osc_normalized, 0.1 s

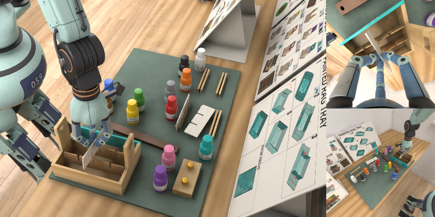R 372 -253 111, 2 -8 -100, 46 -88 8, 2, tips 0 -9 146, 9 5 146, -7 3 145. Base. Camera 676 -772 821, -17 68 -72, 97 26 2

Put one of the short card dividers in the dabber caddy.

[0.000, 0.007, -0.012, 0.004, -0.015, 0.010, 1.00, 0.000, 0.000, 0.000, 0.007, -0.008, 0.002, 0.000, 0.000, 0.000, 0.000, 0.000, 0.000]
